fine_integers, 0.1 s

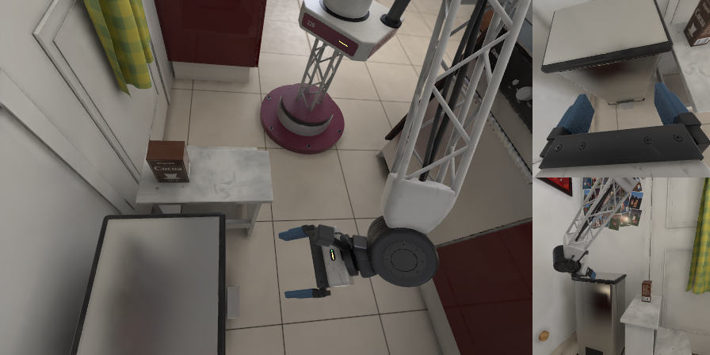R 974 447 708, 58 -58 -58, -70 -71 0, 94. Camera 1107 407 1179, -45 -21 -87, -64 75 15
97424,44713,70834,23252,-9534,12058,9400

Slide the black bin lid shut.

done
